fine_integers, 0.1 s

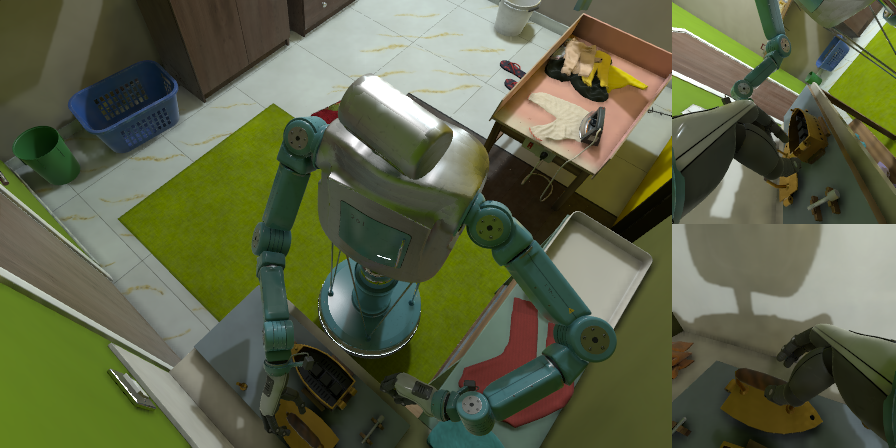R 599 52 154, 11 62 -78, 98 -19 0, 42, tips 15 18 124, 24 75 125, 6 75 126. L 426 229 168, 28 -32 -91, 7 95 -32, 17, tips 15 -24 124, 15 -69 125, 7 -43 74. Base. Camera 621 179 1274, -42 -25 -87, -52 86 1
59857,5215,15382,-20169,-16660,-7080,4168,1518,1844,12423,2368,7491,12528,630,7534,12567,42579,22926,16814,347,28151,-4721,1683,1506,-2443,12412,1512,-6943,12538,659,-4309,7398,0,0,0

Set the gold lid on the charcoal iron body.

59878,5200,15373,-20172,-16660,-7078,4177,1461,1859,12398,2365,7502,12515,626,7556,12573,42287,24964,16652,2641,27393,-4575,1655,1517,-2473,12414,1508,-6849,12533,651,-4350,7347,-1,4,1
